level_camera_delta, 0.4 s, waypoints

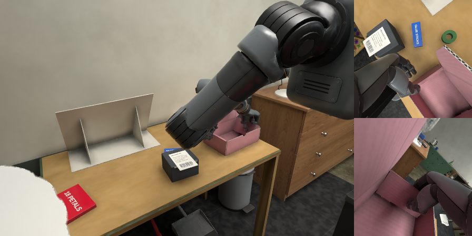R 357 528 1019, 10 99 4, 83 -11 55, 17, tips 17 28 123, 25 61 124, 6 61 124, -13 41 58. L 142 467 878, 55 75 37, 63 -67 41, 31, tips 17 -23 123, 26 -70 124, 6 -70 124, -13 -40 66. Base. Camera 592, -1 41 91, 100 3 0

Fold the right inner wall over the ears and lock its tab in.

R501515501501500503484t501517496i499491498m500491497r500500502 L500501506500500500499t500500500i500500500m500500500r500500499 B500500500
